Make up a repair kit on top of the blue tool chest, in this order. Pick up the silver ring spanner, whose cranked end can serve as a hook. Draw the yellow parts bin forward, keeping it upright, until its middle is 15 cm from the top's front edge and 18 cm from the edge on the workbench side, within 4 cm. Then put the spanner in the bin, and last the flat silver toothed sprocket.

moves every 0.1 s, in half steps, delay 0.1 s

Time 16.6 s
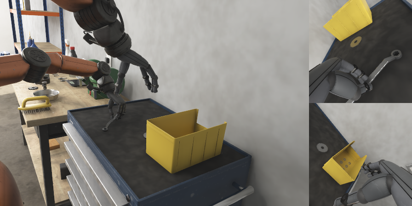C520 R491550404500600500584500554075t546511603i519599600m503599604r489595601e428475332 L465611496492598484408499539006t515473604i518455605m507456604r489457602e399550459

Rt495563464i503516486m500520487
Rm500509492
Rt486514493i500501499m501506494r499506494
Rt493501502i496488511m500494505r500501499
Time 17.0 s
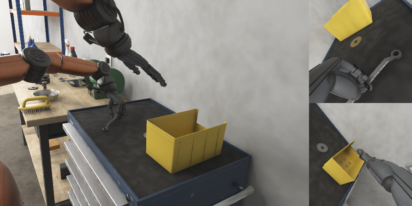C520 R492550404500600500584500554027t554583564i522619583m503625589r485618586e428475332 L465611496492598484408499539006t515473604i518455605m507456604r490457602e399550459

Rt494488508i492461523m499458517r501478513
Rt488476510i492436521m500421501r504434511
Rt479466505i496438510m502424468r506419479
Rt475466496i500461500r505443457
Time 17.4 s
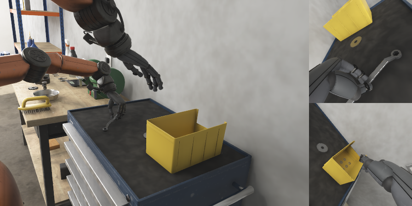C520 R491550404500600500584500554000t541568574i513571608m503563600r488573600e428475332 L465611496492598484408499539006t515473604i518455605m507456604r490457602e399550459

Ri501482497 Lm497512494
Rt489486497i500494499m500498493
Rt494494497i500497499m500499495r500500495
R501502504t497498498i501497499m500500496 L500496500t502465481m499510494
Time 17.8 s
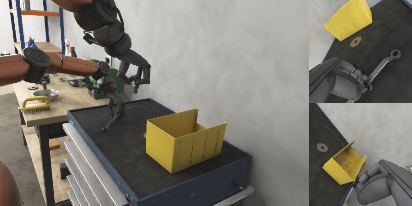C520 R491550404500600500584500554000t520539570i514543605m505537566r492534557e428475332 L465611496492598484408499539005t515473604i517455605m504456605r490458601e399550459

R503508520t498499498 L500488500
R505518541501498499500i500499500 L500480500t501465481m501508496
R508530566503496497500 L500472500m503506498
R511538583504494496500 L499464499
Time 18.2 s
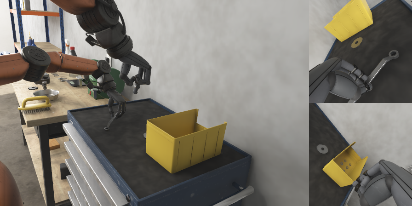C520 R493553410501600501583499555000t518537568i515541605m505537562r492534556e429478341 L465608496492598484408499539005t515473604i517454605m502456605r490458601e398548459

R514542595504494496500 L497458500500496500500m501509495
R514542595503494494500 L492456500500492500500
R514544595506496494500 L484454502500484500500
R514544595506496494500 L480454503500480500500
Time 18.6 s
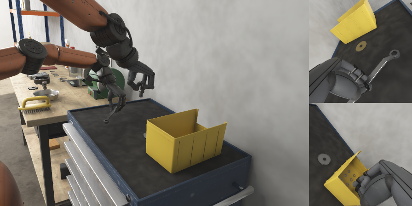C520 R496562431504600503581495559000t517537568i514540605m505537562r492534556e433488359 L464599496493598484406499534005t514473604i517454605m501456605r490458601e393539460

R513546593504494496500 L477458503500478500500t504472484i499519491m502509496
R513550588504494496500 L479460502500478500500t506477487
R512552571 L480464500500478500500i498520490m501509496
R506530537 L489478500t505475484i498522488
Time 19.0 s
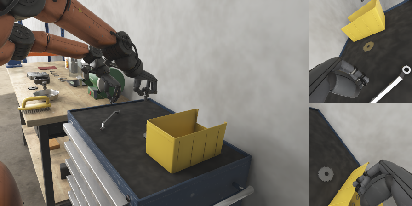C520 R499573451507600505579491561000t517537568i514540605m505537562r492534556e438504373 L459590496496599483402499518000t513461601i517459605m506461604r490461600e383527460

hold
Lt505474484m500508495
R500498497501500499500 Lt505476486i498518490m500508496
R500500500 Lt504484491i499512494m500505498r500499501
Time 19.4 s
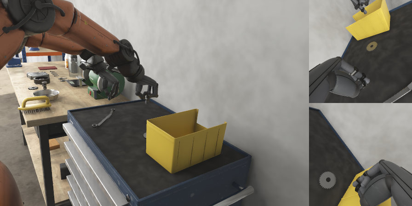C520 R500576453507600506578490561000t517537568i514540605m505537562r492534556e438505374 L459588496497599483401499515000t511460601i518461604m504461604r490461600e383527459

Lt502491495i500507497m500503499r500498501
Lt501499498i501503499m499500500r499497501
R499500499 Lt500504500i501500500m499498501r499497501
R487506504500496500500 Lt499508501i499495501m499493502r499494502
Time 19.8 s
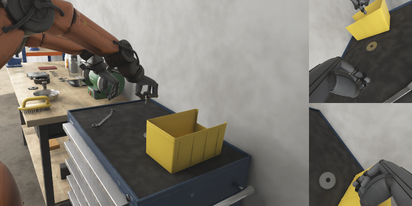C520 R500576453508599506578490561000t517537568i514540605m505537562r492534556e437505374 L459588497496599483401499515000t512462601i520460605m503461604r490459601e383527459

R470512510499492501500 Lt499516502i500485503m499484502r499486502
R449524521497488503500 Lt500521502i502477503m500480502r500483501
R431534528497484503500 Li501481501m500482500
R420540531494482503500 Li500485499m501489499r501491499
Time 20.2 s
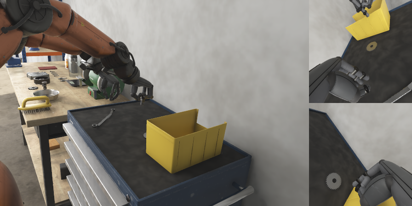C520 R492580457506600506574492567000t517537568i514540605m505537562r492534556e434506376 L459588496496599483401499515023t511480603i520446608m502443607r489444603e383527459

R416540532494480503500 Lt501504501i498492498r500493499
R414540534496480504500
R414542534496480504500 Li499498499
R416542532496480504500 Lt501499500
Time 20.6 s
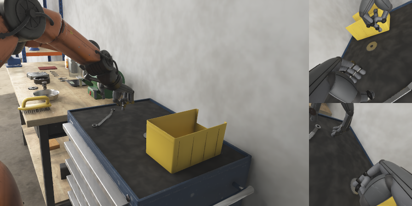C520 R473589464503600503564496577000t517537568i514540605m505537562r492534556e429511380 L459588497496599483401499515039t512487604i518435607m503436606r489435602e383527459

R418542532497480503500 Li499501499
R428546528497484503500
R441550524497490503500 Lt500499501
R458544518500494503500
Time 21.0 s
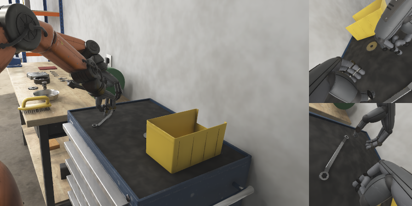C520 R457599471501600500553500585000t517537568i514540605m505537562r492534556e425518384 L458588497496599483401499515038t512486604i517436605m503435606r489435602e383527459

R473532510
R487518504
hold
hold
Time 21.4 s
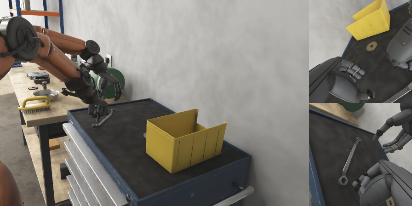C520 R452605473500600500551500586000t517537568i514540605m505537562r492534556e423521386 L458588497496599483401499515037t512485605i517436605m503435606r489435602e383527459

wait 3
L499500499
hold
hold
R496508504
R492516509
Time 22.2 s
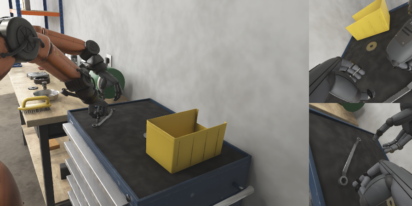C520 R452606474500600500552500586000t517537568i514540605m505537562r492534556e423522386 L458588496496599483401499515037t512485605i517436605m503435606r489435602e382527459

R489516509
R487510507
R486508503
R487504502
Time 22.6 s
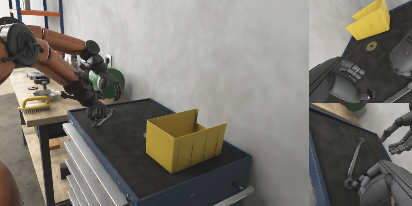C520 R449609475500600500552500586000t517537568i514540605m505537562r492534556e421525387 L458588496496599483401499515037t512485605i517436605m503435606r489435602e382527459

R489504503
R489506503
R487506502
R487504502
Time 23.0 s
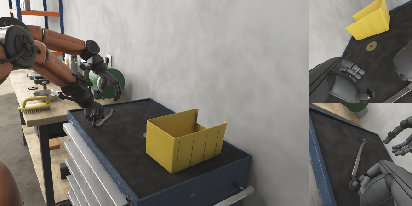C520 R446610476500600500551500586000t517537568i514540605m505537562r492534556e420526388 L458588496496599483401499515037t512485605i517436605m503435606r489435602e382527459

R487504502
R489504503
R487504502
R487504502
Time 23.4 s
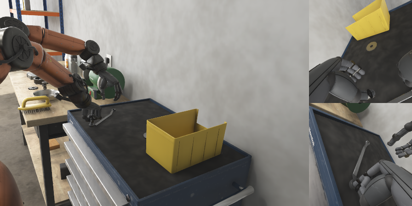C520 R444611477500600500551500586000t517537568i514540605m505537562r492534556e418527388 L458588496496599483401499515037t512485605i517436605m503435606r489435602e382527459

R487504502
R486502503
R486494503
R487484502
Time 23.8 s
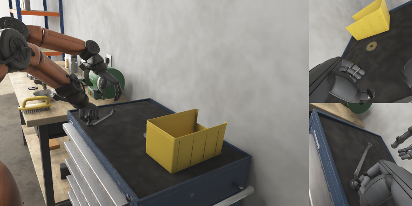C520 R441611477500600500552500586000t517537568i514540605m505537562r492534556e416528388 L458588496496599483401499515037t512485605i517436605m503435606r489435602e382527459

R490472502
R494468500
R497478500
hold
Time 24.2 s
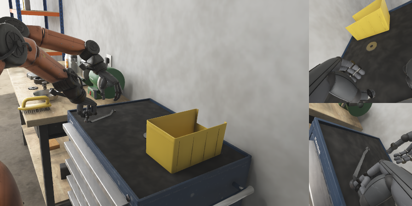C520 R439606478500600501552500586000t517537568i514541605m505537562r492534556e415525387 L458588496496599483401499515037t512485605i517436605m503435606r489435602e382527459

hold
R503508497499498499500 L501504499
R507518496500496500500 L503510497500498500500
R513520493500492500500 L501516496
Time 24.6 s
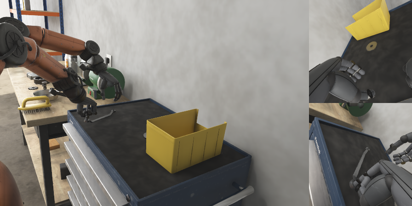C520 R440608477500600500550500586000t517537568i514540605m505537562r492534556e416526388 L459589496497598483401499514037t512485605i517436605m503435606r489435602e383527460

R517514491500490500500 L501520496500498500500
R518506490500490500500 L504522493500498500500
R520502488500488500500 L504524493500496500500
R522500486500486500500i500499500 L504526493
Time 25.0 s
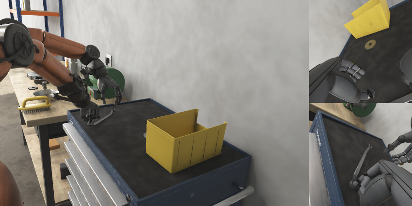C520 R444610475500600500543500590000t517537568i514540605m505537562r492534556e421524387 L459594495497598483401499512037t512485605i517436605m503435606r489435602e382528460

R524498487500486500500 L504526493500498497500
R522500488500486500500 L504526493500498497500
R522498488500486500500i500501500 L503524494500496500500
R522498488501486501500 L503524494
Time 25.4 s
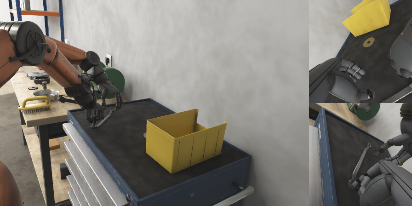C520 R450610472501600500532500595000t517537568i515540604m505537562r492534556e429522385 L460601494498598483400500510037t512485605i517436605m503435606r489435602e382530461

R522498488501488501500 L503520494500498500500
R520500488499488501500 L503516494
R517500491500490500500i500499500 L501510499500498500500
R511498494500494500500
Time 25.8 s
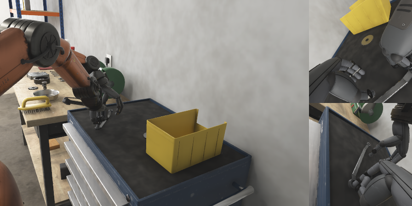C520 R453610470500600500525500597000t517537568i514541605m505537562r492534556e438521383 L461604493498598482400500509037t512485605i517436605m503435606r489435602e382532461

Ri500498499
R499500499i500499500
hold
Ri500501501
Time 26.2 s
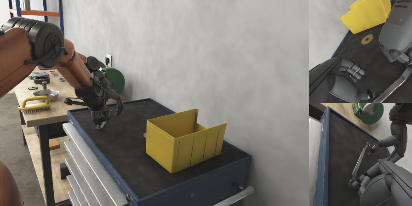C520 R454610470500600500524500597000t517537568i514540605m505537562r492534556e438521383 L461604493498598483400500509037t512485605i517436605m503435606r489435602e382532461

hold
L499502499
L497504500
L497508503
Ri499502501 L497508506
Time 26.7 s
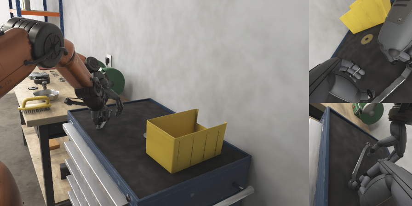C520 R454610470500600500524500597000t517537567i515539604m505537562r492534556e438521383 L460605494498598483400500509037t512485605i517436605m503435606r489435602e382533461

L496508504
L497508503
Ri499500500 L499508501
Ri500499500 L499508501
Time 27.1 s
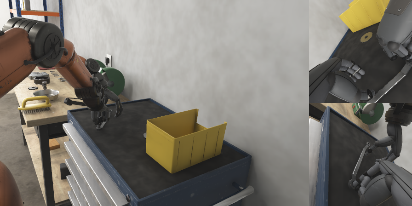C520 R454610470500600500524500597000t517537568i514541605m505537562r492534556e438521383 L460607494498598482400500509037t512485605i517436605m503435606r489435602e382534462

L499510501
L500510500
L499510499
L500508497
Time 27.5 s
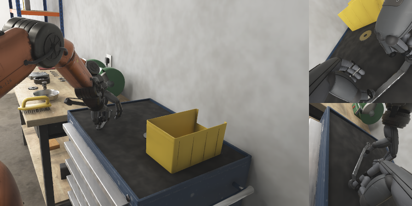C520 R454610470500600500524500597000t517537568i514541605m505537562r492534556e438521383 L460609495498598483400500509037t512485605i517436605m503435606r489435602e382536462

L501508499
L500510500
L500510500
L500508500
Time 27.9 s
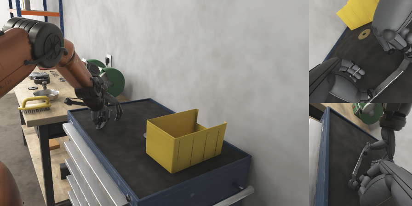C520 R454610470500600500524500597000t517537568i514540605m505537562r492534556e438521383 L460612495498598482400500509037t512485605i517436605m503435606r489435602e383537462

L500498500
hold
hold
hold
